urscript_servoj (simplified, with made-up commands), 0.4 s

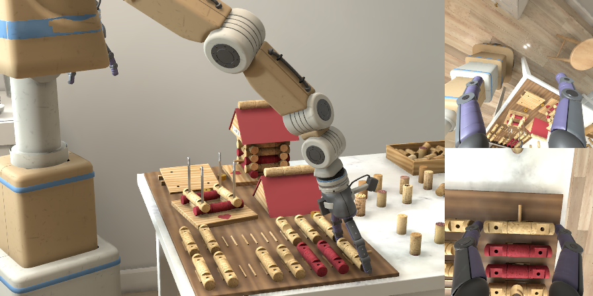R joints 54 42 -120 33 -19 12 -141, 413 -571 26, 27 -11 -96, -40 -92 0, 126, tips 0 -72 146, 0 71 147. L joints 107 46 -123 128 -66 -3 -3, 299 301 270, 0 0 -100, 98 17 0, 126, tips 0 75 146, 0 -74 147. Torso joints 644. Base. Camera -611 -1517 658, 57 77 -29, 80 -60 -1
right: servoj([0.9438, 0.7311, -2.0958, 0.5844, -0.3249, 0.2096, -2.4533])
right: rq_move(0)
right: set_thumb([0.000, -0.072, 0.146])
right: set_index([0.000, 0.071, 0.147])
left: servoj([1.8738, 0.8061, -2.1522, 2.2269, -1.1576, -0.0528, -0.0452])
left: rq_move(0)
left: set_thumb([0.000, 0.075, 0.146])
left: set_index([0.000, -0.074, 0.147])
set_torso([0.644])
set_base([0.000, 0.000, 0.0000])

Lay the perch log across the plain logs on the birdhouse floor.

right: servoj([0.9421, 0.7297, -2.0958, 0.5821, -0.3240, 0.2091, -2.4529])
right: rq_move(53)
right: set_thumb([0.000, -0.042, 0.150])
right: set_index([0.000, 0.026, 0.148])
set_base([0.000, 0.000, -0.0002])
